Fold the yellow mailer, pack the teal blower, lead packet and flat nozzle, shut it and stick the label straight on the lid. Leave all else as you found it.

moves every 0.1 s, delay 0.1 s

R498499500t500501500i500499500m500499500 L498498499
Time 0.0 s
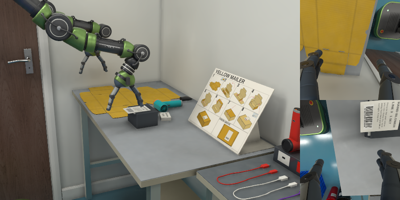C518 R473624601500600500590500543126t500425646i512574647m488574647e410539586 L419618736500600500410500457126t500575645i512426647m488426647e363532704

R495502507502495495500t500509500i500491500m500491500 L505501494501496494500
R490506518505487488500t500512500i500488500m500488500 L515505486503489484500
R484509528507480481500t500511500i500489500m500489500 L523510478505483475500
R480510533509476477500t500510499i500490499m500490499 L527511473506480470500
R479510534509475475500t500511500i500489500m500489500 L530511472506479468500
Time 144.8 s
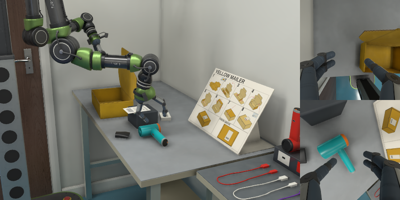C518 R506634592537592513592461512065t500458645i512541647m488541646e416561588 L432601740535594505529494405070t500544644i512457645m488457645e355562687

R503511496492477502500
R502518497494482502500
R501518498496489501500
R500511499
hold
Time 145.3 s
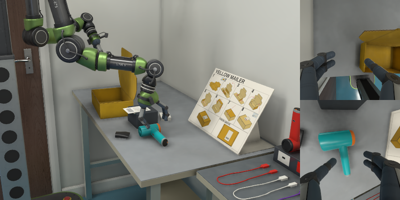C518 R507640591531594514586466537065t500458645i512541647m488541646e421561589 L432601740535594505529494405070t500544644i512457645m488457645e355562687

hold
hold
R499510500500499500500t500505500i500495500m500495500
R499520500
R499529499t500505500i500495500m500495500
R499530499499499500500t500505500i500495500m500495500
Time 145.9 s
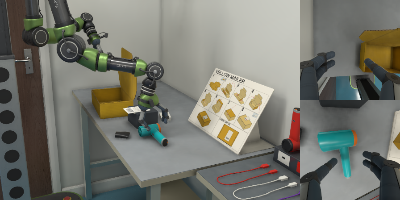C518 R507644591531594514586466538058t500462645i512537647m488537646e423560589 L432601740535594505529494405070t500544644i512457645m488457645e355562687

R499525499t500505500i500495500m500495500
R499519499t500505500i500495500m500495500
R498510499t500505500i500495500m500495500
R499504500t500505500i500495500m500495500
Rt500504500i500495500m500495500
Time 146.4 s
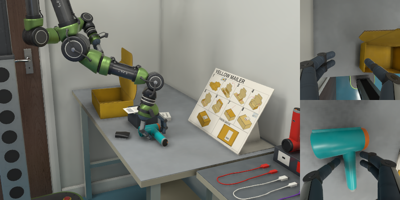C518 R507653590531594513586467539044t500469645i512530647m488530647e426560589 L432601740535594505529494405070t500544644i512457645m488457645e355562687

R501502500501500499500t500504500i500495500m500495500
R501501500t500504500i500495500m500495500
Rt500504501i500495500m500495500
Rt500504501i500495500m500495500
Rt500504500i500495500m500495500
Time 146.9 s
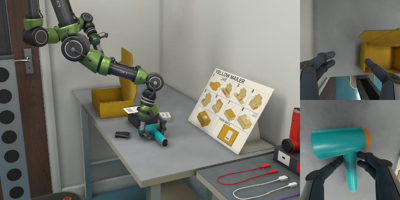C518 R507654591531594514586466539031t500474645i512523647m488523646e426560589 L432601740535594505529494405070t500544644i512457645m488457645e355562687

Rt500505500i500495500m500495500
Rt500505500i500495500m500495500
Rt500501500i500499500m500499500
Rt500511496i500491497m500492497
Rt500522490i500483493m500484493
R499498500t500529485i500477490m500478490
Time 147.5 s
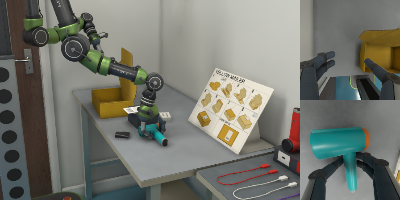C518 R507654591531594514586466539023t500478645i512519647m488519646e426560589 L432601740535594505529494405070t500544644i512457645m488457645e355562687

R499487500t500527487
R499475500t500527487m500478491
R499465500i500477490
R499464500
R499473500
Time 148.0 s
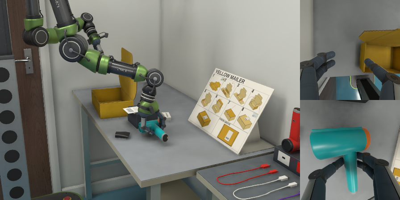C518 R507646591531594514586466539021t500480644i512518646m488518646e422561589 L432601740535594505529494405070t500544644i512457645m488457645e355562687

hold
hold
hold
hold
R496481503
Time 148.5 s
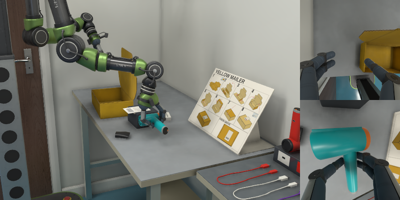C518 R507641591531594514586466539021t500480644i512518646m488518646e421561589 L432601740535594505529494405070t500544644i512457645m488457645e355562687

R490465509
R478462522500501499500
R467472535
R458483545501501498500
R456487548502501498500
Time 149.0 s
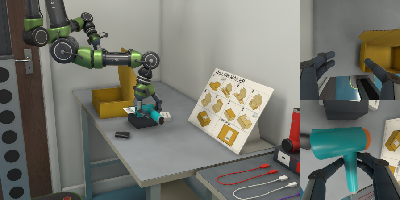C518 R500630599532594513586465538021t500480644i512518646m488518646e410562589 L432601740535594505529494405070t500544644i512457645m488457645e355562687

R455489548502502498500
R456490549
R457491550501502499500
R459492552501501499500
R461493554502501499500
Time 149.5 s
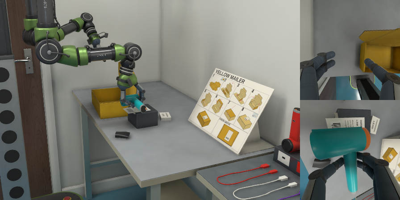C518 R482626620535593513586462535021t500480644i512518646m488518646e397562586 L432601740535594505529494405070t500544644i512457645m488457645e355562687

R463493556502501499500
R466495557501502500500
R469496559
R473498561501502501500
R475499562
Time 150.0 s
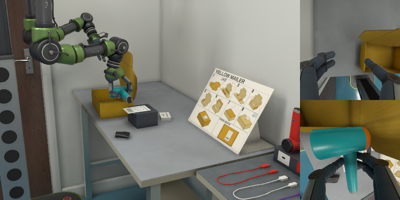C518 R467624644537592512586461533021t500480644i512518646m488518646e399562585 L432601740535594505529494405070t500544644i512457645m488457645e355562687

R479500563501502502500
R481501564
R483502565500502503500
R483503565
R484502566500502503500
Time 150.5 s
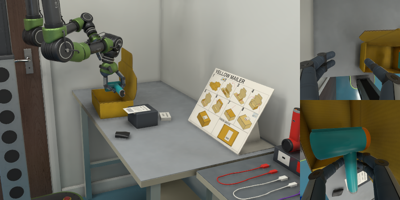C518 R458625671535593511588463531021t500480644i512518646m488518646e410562599 L432601740535594505529494405070t500544644i512457645m488457645e355562687

R485504563
R487514552501501502500
R490526537
R494538519t500526488
R497543508501500501500
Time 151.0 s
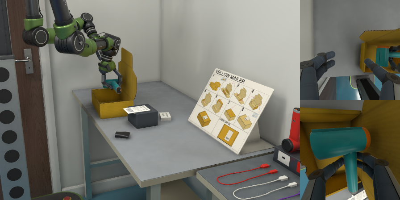C518 R453631694533594510589465530021t500480644i512518646m488518646e416557617 L432601740535594505529494405070t500544644i512457645m488457645e355562687

R499546500
R500545498
R500538498
R499528498
R499515499
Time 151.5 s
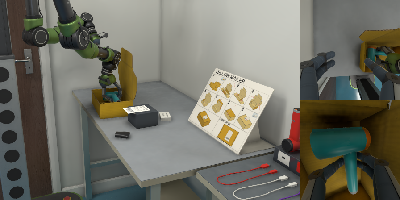C518 R453650695533594510589466529021t500480644i512518646m488518646e419554624 L432601740535594505529494405070t500544644i512457645m488457645e355562687

hold
hold
hold
hold
hold
R500499499
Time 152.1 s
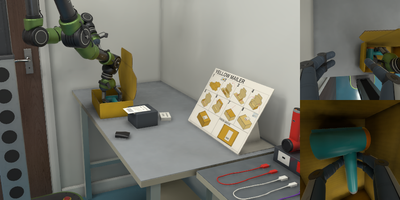C518 R453653695532594511589466529021t500480644i512518646m488518646e419554625 L432601740535594505529494405070t500544644i512457645m488457645e355562687

R501499498
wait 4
Rt500513495i500488496m500488496
Rt500501500i500499500m500499500
Rt500499500i500501500m500501500
Rt500498500i500503500m500503500
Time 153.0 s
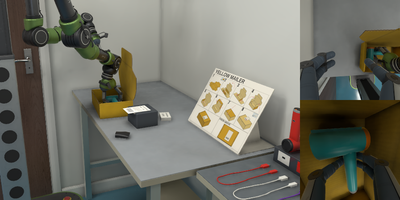C518 R453653695532594511589466529025t500477645i512520647m488520646e419554625 L432601740535594505529494405070t500544644i512457645m488457645e355562687

Rt500497500i500504500m500504500
Rt500492500i500510500m500509500
Rt500481500i500517500m500517500
Rt500469500i500523500m500523500
Rt500463499i500521500m500521500
Rt500464498
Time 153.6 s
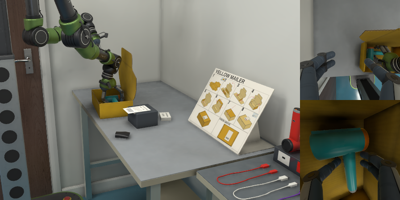C518 R454652696532594511589466529059t500464644i512540647m488539647e420554625 L432601740535594505529494405070t500544644i512457645m488457645e355562687

Rt500466496i500509499m500510499
Rt500469495i500508499m500509499
Rt500471495i500508499m500509499
Rt500474496i500508499m500509500
Rt500476496m500509499
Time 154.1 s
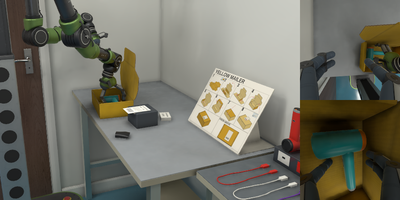C518 R453651696531594511590467529083t500447644i512547647m488547647e420553625 L432601740535594505529494405070t500544644i512457645m488457645e355562687

Ri500508499m500509499
Rt500480496m500509499
Rt500482497
R499504496t500484498i500507499m500509499
R498495495t500499501i500502500m500502500
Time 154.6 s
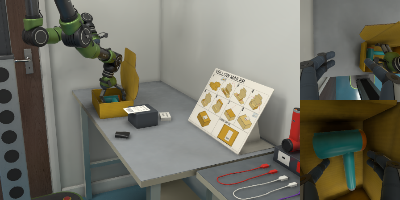C518 R453651696530595510590468530091t500441645i512549647m488549647e420553625 L432601740535594505529494405070t500544644i512457645m488457645e355562687

R497481495t500509501i500496500m500497500
R496464495t500522501i500488500m500489500
R495451492t500531499i500481499m500481499
R494447487t500501500i500504500m500504500
R497449479500499499500t500491500
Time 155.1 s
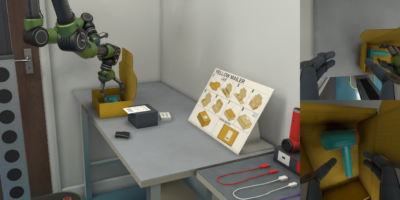C518 R452637693532594511589466529058t500462645i512538647m488538647e415558615 L432601740535594505529494405070t500544644i512457645m488457645e355562687

R501455471500495499500
R506464461501489498500t500494500
R510474452502481497500
R513483446503473497500
R515491441504467496500
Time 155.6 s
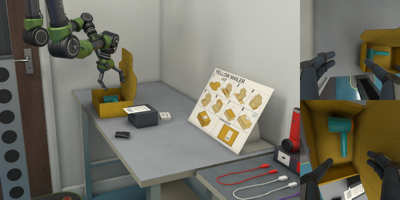C518 R454622678532593520581463545083t500449646i512549647m488550647e409562599 L432601740535594505529494405070t500544644i512457645m488457645e355562687

R516495443505463495500
R516498448506462492500
R516500457508462490500
R515502467510463488500
R514503477511464486500
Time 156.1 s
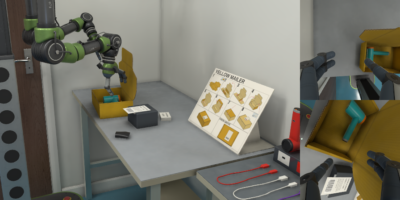C518 R461621658524586545542449575083t500449646i512549647m488550647e397562582 L432601740535594505529494405070t500544644i512457645m488457645e355562687

R513504484513465485500
R514505486513465484500
R516505486511465484500
R520503483508465483500
R523502478503465482500
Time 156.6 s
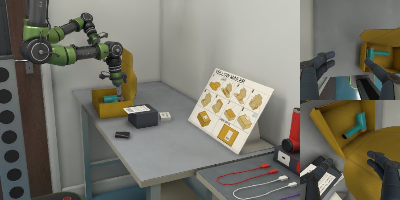C518 R468622652511572569489432573083t500449646i512549647m488550647e389561579 L432601740535594505529494405070t500544644i512457645m488457645e355562687

R528500471498465481500
R532498465493466480500
R535498461489467480500
R537497461486468479500
R538499468485468480500
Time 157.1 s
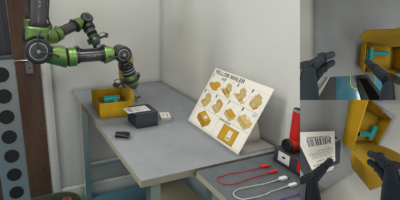C518 R482622638497577564437449559083t500449646i512549647m488550647e391561584 L432601740535594505529494405070t500544644i512457645m488457645e355562687

R540502478483468481500
R542506495482468483500
R544511512480469485500
R545515527479469487500
R546517537478469488500
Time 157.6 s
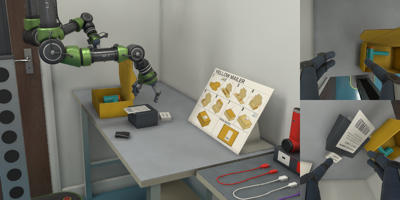C518 R500626636493592539407480530083t500449646i512549647m488550647e407562590 L432601740535594505529494405070t500544644i512457645m488457645e355562687

R546518541478469488500
R545519541478470488500
R538525535482474490500
R526532525487482493500
R514532514493489496500
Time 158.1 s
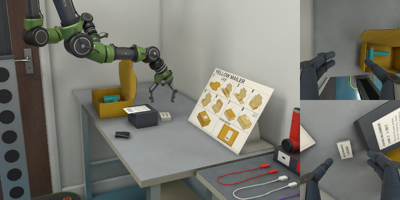C518 R518636651498600508400498493083t500449646i512549647m488550647e429557604 L432601740535594505529494405070t500544644i512457645m488457645e355562687

R505521505
hold
hold
hold
hold
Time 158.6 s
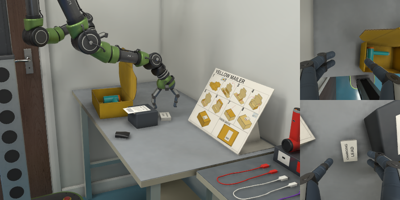C518 R520642652499600505401499489083t500449646i512549647m488550647e433556606 L432601740535594505529494405070t500544644i512457645m488457645e355562687

R500510499t500504500i500495500m500496500
R500521499500501499500
R500530499t500504500i500495500
R499531499t500504500i500495500m500496500
R500526499t500504500i500495500m500496500
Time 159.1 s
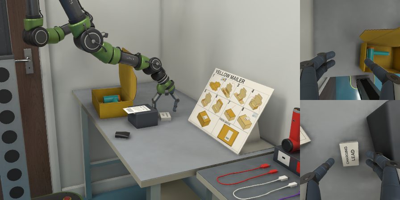C518 R520650652500600505401500490074t500454646i512544647m488546647e437554609 L432601740535594505529494405070t500544644i512457645m488457645e355562687

R499519499t500504500i500495500m500496500
R499510499t500504500i500495500m500496500
Rt500505500i500495500m500495500
Rt500505500i500495500m500495500
Rt500505500i500495500m500495500
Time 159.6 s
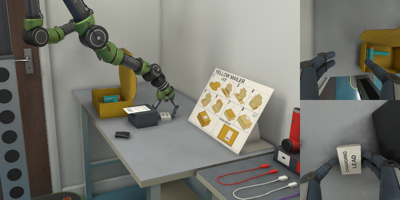C518 R520655652500600505401500490061t500460646i512537647m488539647e440552611 L432601740535594505529494405070t500544644i512457645m488457645e355562687

Rt500505500i500495500m500495500
Rt500505500i500495500m500495500
Rt500505500i500495500m500494500
Rt500506500i500495500m500494500
Rt500506500i500495500m500494500
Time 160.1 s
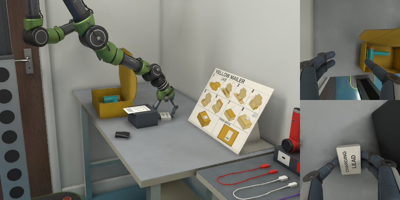C518 R520655652500600505401500490047t500467646i512532647m488532647e440552611 L432601740535594505529494405070t500544644i512457645m488457645e355562687

Rt500502499i500499499m500498499
Rt500504499i500496499m500496499
Rt500508497i500493498m500494498
Rt500510498i500492499m500493499
R499498499
R499488499m500492499
R499476499
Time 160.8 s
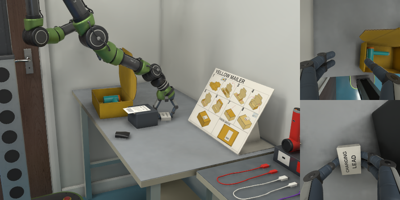C518 R520655652500600505401500490045t500469645i512531647m488531647e439552610 L432601740535594505529494405070t500544644i512457645m488457645e355562687

R499466499m500492498
R499465499
R499474500
R499486500
hold
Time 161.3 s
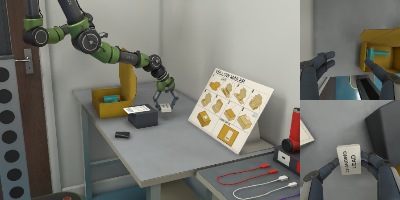C518 R520643652500600505401501490045t500469645i512531647m488531647e433556606 L432601740535594505529494405070t500544644i512457645m488457645e355562687

hold
hold
R498482496500504502500
R495467493500509505500
R489464486500519509500
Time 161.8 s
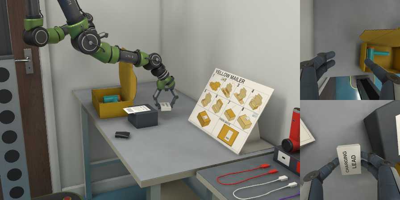C518 R519638651498600505400498494045t500469645i512531647m488531647e431556605 L432601740535594505529494405070t500544644i512457645m488457645e355562687

R484475481499527514500
R481486476499533517500
R482491475498535518500
R482494475498536519500
R481495475498536519500
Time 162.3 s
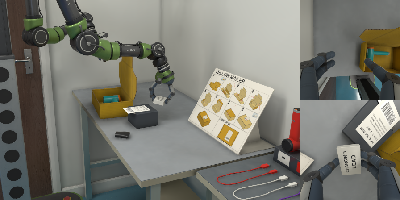C518 R512631642478597509410476537045t500469645i512531647m488531647e433556604 L432601740535594505529494405070t500544644i512457645m488457645e355562687

R480495475499536518500
R479494476499536517500
R478494478500536516500
R476494481501537514500
R474494485502538511500
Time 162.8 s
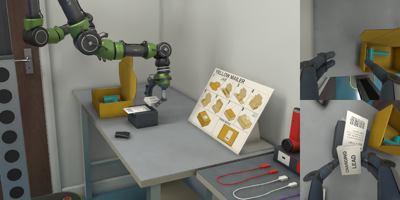C518 R502629633464590526450458576045t500469645i512531647m488531647e434556601 L432601740535594505529494405070t500544644i512457645m488457645e355562687

R472494489503539508500
R469493493504539505500
R467493497505539502500
R466493501506539499500
R465494505506539497500
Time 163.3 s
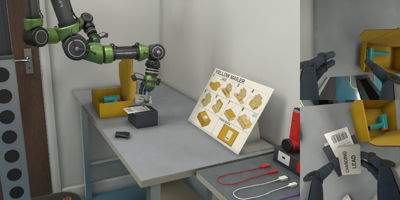C518 R490626631481585548502451587045t500469645i512531647m488531647e419561594 L432601740535594505529494405070t500544644i512457645m488457645e355562687

R465494507506539496500
R465494508505539496500
R466494510505539497500
R467495512504539498500
R468497516504540499500
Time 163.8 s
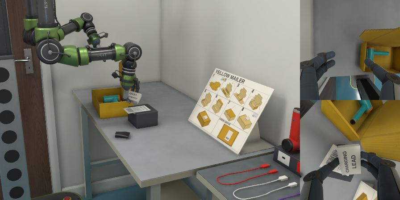C518 R477624636516582555546444569045t500469645i512531647m488531647e395562585 L432601740535594505529494405070t500544644i512457645m488457645e355562687

R470499520503540500500
R472501525502540502500
R474503529502540504500
R475505533501540506500
R476506536501539508500
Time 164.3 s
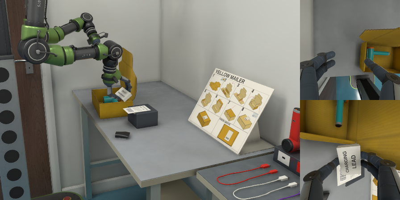C518 R465624646543582539578445530045t500469645i512531647m488531647e388560576 L432601740535594505529494405070t500544644i512457645m488457645e355562687

R478506537501539509500
R479506536501539510500
R480505532501539511500
R481504528502538512500
R482503523502537514500
